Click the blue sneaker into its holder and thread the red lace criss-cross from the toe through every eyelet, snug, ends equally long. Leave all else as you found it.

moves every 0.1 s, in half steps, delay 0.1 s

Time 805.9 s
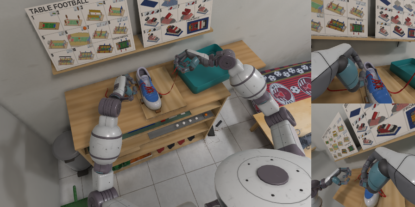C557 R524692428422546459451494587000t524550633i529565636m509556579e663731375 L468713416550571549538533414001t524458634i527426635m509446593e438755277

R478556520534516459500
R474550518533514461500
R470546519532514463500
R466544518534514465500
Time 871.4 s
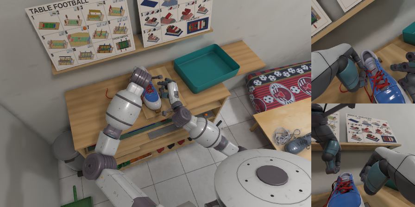C557 R504734435440541569526429565000t530555600i526560654m508554593e625781338 L477729436502599514533512406001t524458633i527426636m509446593e437724308

L502500501
hold
hold
hold
L514506507499502504500
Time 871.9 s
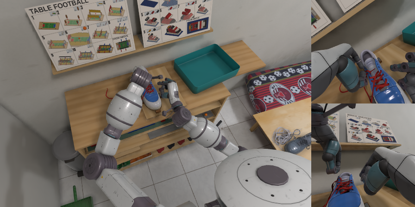C557 R504734435440541569527429565000t530555600i526560654m508554593e625781339 L477729436502599514533512406001t524458633i527426636m509446593e437724308

L531512513497504508500
L538516518497506509500
L534516517497506509500
L521518512497504508500
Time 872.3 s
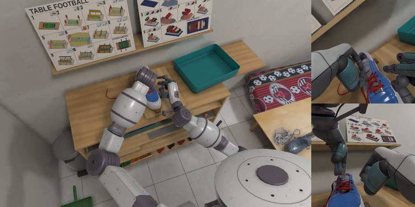C557 R504734435440541569527429565000t530555600i526560654m508554593e625781338 L483731438497599512529512405001t524458633i527426636m509446593e440724312

L510520508
L501522504
L499518504
L499514504
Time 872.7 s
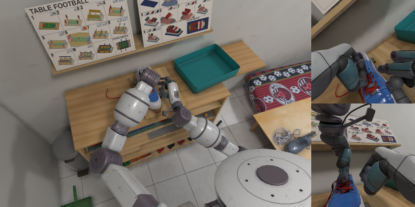C557 R504734435440541569527429565000t530555600i526560654m508554593e625781338 L485735440495599511528512405001t524458633i527426636m509446593e442724314

L499510502
L499506502
hold
L500500500
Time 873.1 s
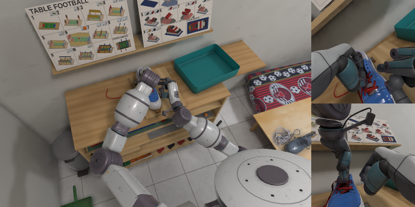C557 R504734435440541569527429565000t530555600i526560654m508554593e625781339 L485737441495599511528512405001t524458633i527426636m509446593e443726313

hold
hold
hold
L498500499
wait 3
Lt500496500i501504500
Lt500495500i501505500
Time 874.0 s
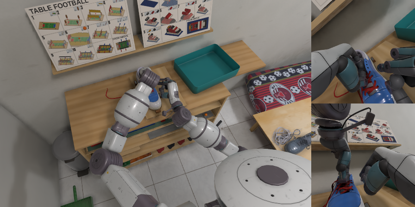C557 R504734435440541569527429565000t530555600i526560654m508554593e625781338 L484737440495599511528512405001t524458633i527426636m509446593e443726313

Lt500495500i501505500
Lt500496500i500505500
Lt500497500i500504500
Lt500497500i500503500
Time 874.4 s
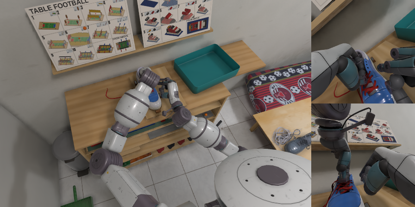C557 R504734435440541569527429565000t530555600i526560654m508554593e625781338 L484737440495599511528512405000t524452633i528432636m509446593e443726313

Lt500501500i500501499
Lt500498499i501503498m500500498
Lm500500496
Lt501496498i501505498
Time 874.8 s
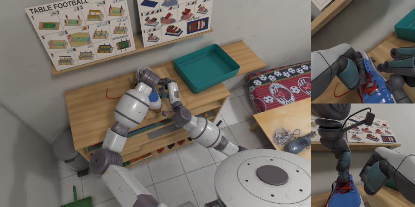C557 R504734435440541569527429565000t530555600i526560654m508554593e625781338 L484737440495599511528512405000t524452633i528434635m509446593e443726313

Lt501496498m500500496
Lm500500496
Lt501495497i501505497m500500496
Lt501493496i501507496m500500496
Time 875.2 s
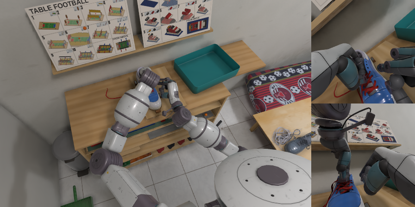C557 R504734435440541569527429565000t530555600i526560654m508554593e625781338 L484737440495599511528512405000t524451633i528435635m509446587e443726313

L500498500t501492496m500500496
L499494497m500500496
L499488496m500500496e492490497
L499486496
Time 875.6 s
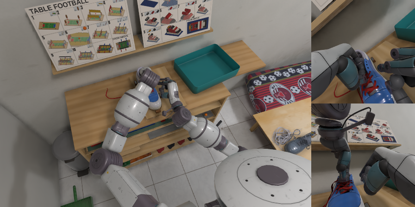C557 R504734435440541569527429565000t530555600i526560654m508554593e625781338 L484737440495599511528512405000t524451633i528435635m509446582e443725313

L501486496i501508496m500499498
L501490496m500499498
L501492498
L500494500
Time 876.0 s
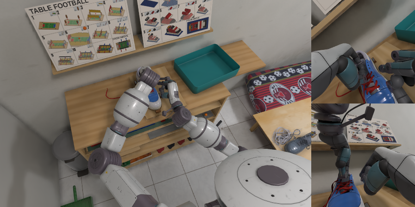C557 R504734435440541569527429565000t530555600i526560654m508554593e625781338 L484734439495599511528512405000t524451633i528436635m509445579e442724313

Li502508495
hold
hold
hold
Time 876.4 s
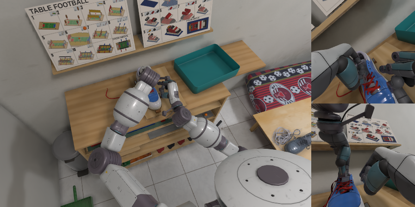C557 R504734435440541569527429565000t530555600i526560654m508554593e625781338 L484733439495599511528512405000t525451633i528436635m509445578e442723314

R519482500491492501500 L506494500t501491495
R537466498483484500500 L512488502
R547454498480480501500 L518480504
R546456497478480501500e576450555 L520476505i501509495
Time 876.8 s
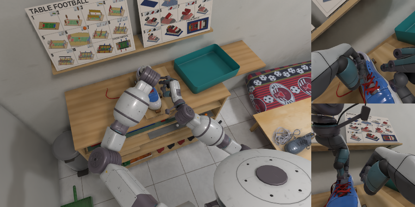C557 R507731435437544563523433570000t530555600i526560654m508554593e630778342 L485732439495599511528512405000t525451633i529436635m509445578e442723314

R543456498478478501500 L516472504
R543456498479478499500 L513468500
R543458498479478499500 L508462496501500498500
R543458498479480499500 L502458494502500494500t500490495
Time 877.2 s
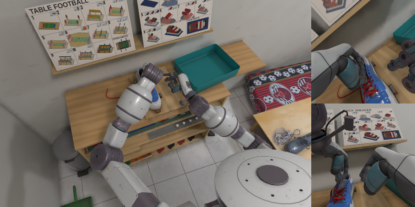C557 R516722434428552546513445582000t530555600i526560654m508554593e645768352 L489727440495599511528512405000t525451633i530436636m509445578e444720317

R543458498478480501500 L492460493504498482500
R541460498480480501500 L486462493506498470500e485504484
R526474499487486500500 L481466493507498464500
L480466495507496462500
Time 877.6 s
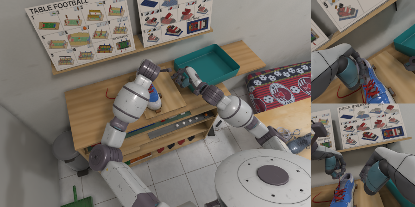C557 R525714433423557528501457590000t530555600i526560654m508554593e659755360 L488718439507599514530511405000t525451634i530436636m509445578e442720316

L480468495507496462500
L482468496509498463500
L482470496509498463500
L484468496510496461500
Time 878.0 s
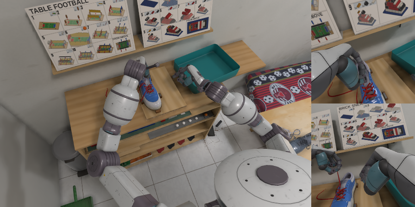C557 R526713432422558524498459591000t530555600i526560654m508554593e662752361 L485711438532593520535508406000t525451634i530436636m509445578e440724312

L489468496509498463500
L491470497510498465500
L494470498512500466500
L498470499512502466500
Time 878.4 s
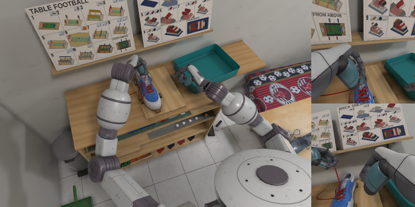C557 R526713432422558524498459591000t530555600i526560654m508554593e662752361 L484703437555579526538504408000t525451634i530436636m509445578e440730308

L501470498511502468500e507528486
L503472499513500469500
L502472501513500469500
L502472501514502467500
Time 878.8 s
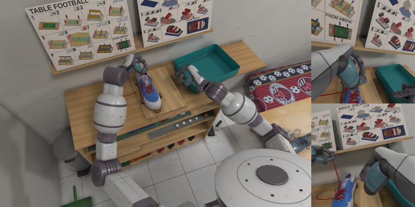C557 R526713433422558524498459591000t530555600i526560654m508554593e662752361 L484696437572562532538504408000t525451634i530436636m509445578e442736305

L502470501514502467500
L504474499513502471500
L503482499507500481500
L500494500503500492500
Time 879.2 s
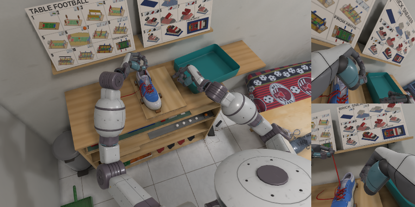C557 R526713433422558524498459591000t530555600i526560654m508554593e662752361 L485689437584541536538504407000t525451634i530436636m509445578e447743305

hold
hold
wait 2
R502500501
hold
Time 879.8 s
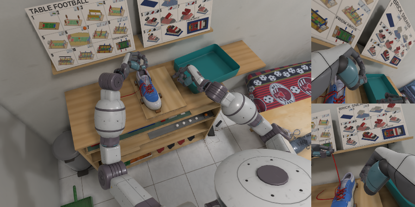C557 R526713433422558524498459591000t530555600i526560654m508554593e662752361 L485688437585538536538504407000t525451634i530436636m509445578e448744305

hold
hold
L502474501501500498500
L504448499502500494500
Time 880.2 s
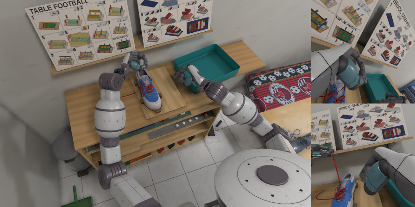C557 R526713433422558524498459591000t530555600i526560654m508554593e662752361 L485688437585537536538504407000t525451634i530436636m509445578e448744305

L505432498503500492500
L507436498502500494500
L504434499504500495500
L504434501504500495500
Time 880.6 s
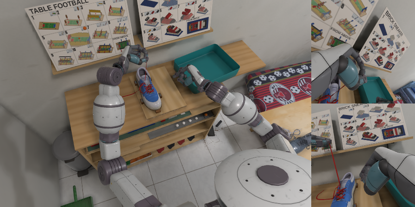C557 R526713433422558524498459591000t530555600i526560654m508554593e662752361 L486674437587533537538504408000t525451634i530436636m509445578e448739309

L504434499503500492500
L504436499502500494500
L503448499501500496500
L503460499501500496500
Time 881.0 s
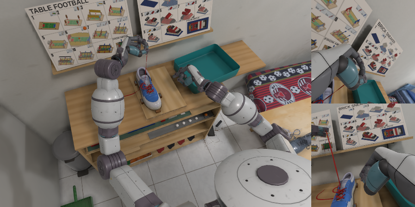C557 R526713433422558524498459591000t530555600i526560654m508554593e662752361 L487660437588529537538504407000t525451634i530436636m509445578e448733314

L503474499
L502480501
L502484501
L502484501
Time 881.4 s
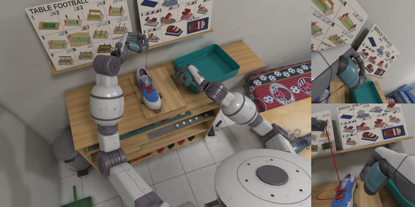C557 R526713433422558524498459591000t530555600i526560654m508554593e662752361 L488655437589527537538504407000t525451634i530436636m509445578e448729316

L500484500
L500484500
L501484498
L503484499
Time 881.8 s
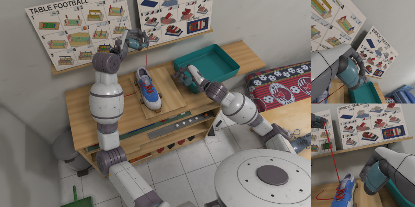C557 R526713433422558524498459591000t530555600i526560654m508554593e662752361 L488651437589527537538504407000t525451634i530436636m509445578e448727317

hold
L500496500
hold
hold
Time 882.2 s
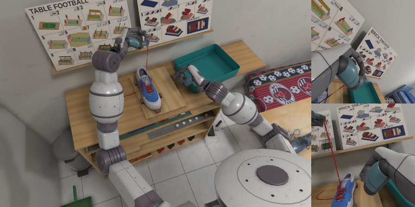C557 R526713433422558524498459591000t530555600i526560654m508554593e662752361 L488650437589527537538504407000t525451634i530436636m509445578e448726318

hold
hold
hold
hold
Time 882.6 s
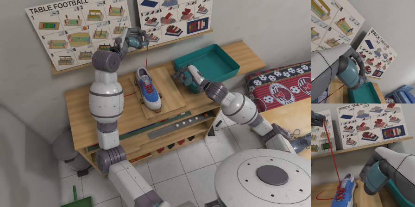C557 R526713433422558524498459591000t530555600i526560654m508554593e662752361 L488650437589527537538504408000t525451634i530436636m509445578e447725318

hold
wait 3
L500498500501500496500
L502494501503500492500
L502494501503500491500
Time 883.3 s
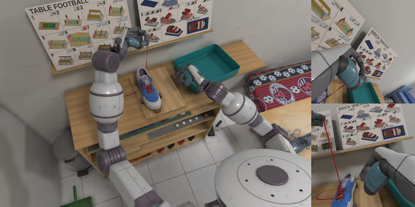C557 R526713433422558524498459591000t530555600i526560654m508554593e662752361 L488649437589526538538504408000t525451634i530436636m509445578e448726318

L502492501503500491500
L500492500505500491500
L500492500505500493500
L502496501502500494500
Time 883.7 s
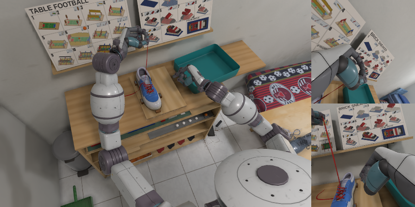C557 R526713433422558524498459591000t530555600i526560654m508554593e662752361 L488647437590519538538504408000t525451634i530436636m509445578e450728318

L502498501
hold
hold
hold
L487512500501478504500
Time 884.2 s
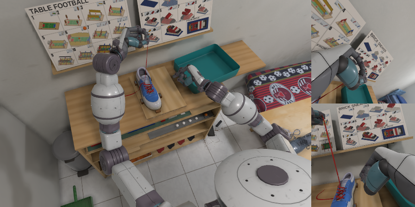C557 R526713433422558524498459591000t530555600i526560654m508554593e662752361 L488647437591517538538504408000t525451634i530436636m509445578e450729319

L474524501504456508500
L468530499505446510500
L468530499505446510500
L471530503505446510500
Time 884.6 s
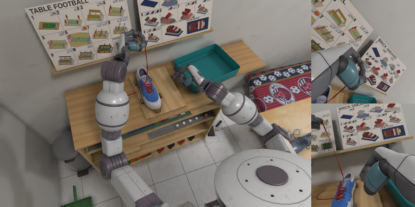C557 R526713432422558524498459591000t530555600i526560654m508554593e662752361 L482652438575520563563508423000t525451634i530436636m509445578e449734314

L473530505506446508500
L473534505506444508500
L475538504503446510500e547540506
L480554503502458513500e532538494
